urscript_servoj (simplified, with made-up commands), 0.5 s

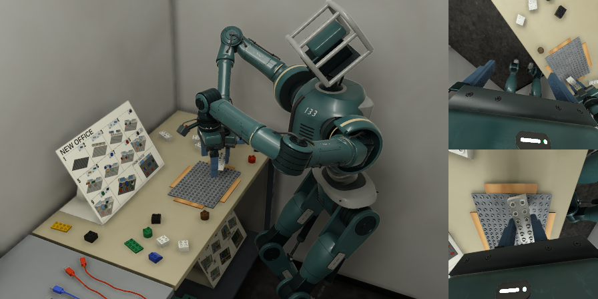R joints -52 137 27 130 -89 47 8, 335 -234 71, 0 0 -100, -89 45 0, 31. L joints 110 29 -91 90 -72 99 -118, 468 111 298, 0 0 -100, 0 -100 0, 110. Torso joints 378. Base. Camera 754 1310 1103, -23 -82 -52, -96 26 1
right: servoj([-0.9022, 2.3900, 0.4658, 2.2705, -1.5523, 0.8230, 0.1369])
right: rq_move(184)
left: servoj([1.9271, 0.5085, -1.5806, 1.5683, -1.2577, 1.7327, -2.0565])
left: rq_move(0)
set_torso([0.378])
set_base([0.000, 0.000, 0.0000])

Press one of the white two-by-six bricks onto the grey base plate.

right: servoj([-1.0893, 2.4684, 0.6005, 2.3380, -1.7526, 0.8504, 0.6926])
right: rq_move(255)
set_base([0.000, 0.000, -0.0005])
